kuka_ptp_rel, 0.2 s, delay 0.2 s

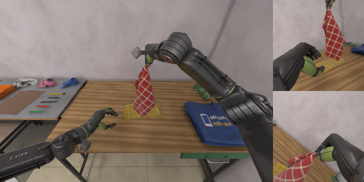R joints 85 25 -54 103 35 -84 49, 591 -50 1215, 50 11 -86, 84 18 51, 0, tips 13 40 125, 17 49 125, 6 45 63, -10 44 56, -22 42 51. L joints 42 67 -70 129 -26 -26 118, 455 115 973, 43 -63 -65, -78 10 -62, 33, tips 15 -23 124, 21 -71 126, 4 -71 125, -13 -72 121, -28 -74 109. Torso joints 420. Base. Head 0 36. Camera 110 1 1405, 81 0 -59, 0 -100 0

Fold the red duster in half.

R: PTP_REL {A1 -0.09, A2 0.60, A3 0.96, A4 -0.73, A5 2.81, A6 2.30, A7 -3.03}
L: PTP_REL {A1 -1.53, A2 -2.01, A3 1.67, A4 -2.82, A5 -0.93, A6 2.38, A7 6.00}
L: GRIP(33.9)
SET_torso({t1 1.1})
